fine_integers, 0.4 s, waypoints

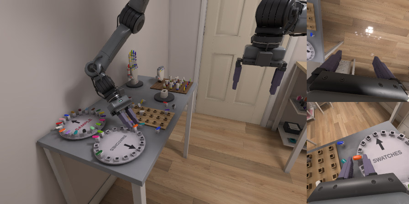R 258 -319 51, 15 69 -71, 98 -21 0, 31. L 203 100 265, 0 0 -100, 0 100 0, 94. Base. Camera 772 13 477, -81 -36 -47, -40 92 -2
25790,-31915,5082,-19681,-15854,-8212,3139,20262,10035,26475,2,31410,4,9400,0,0,0

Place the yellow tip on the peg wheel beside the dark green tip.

23743,-32609,7519,-19268,-16990,-7801,2639,20181,10026,26431,0,31415,-1,9400,-18,-18,-1
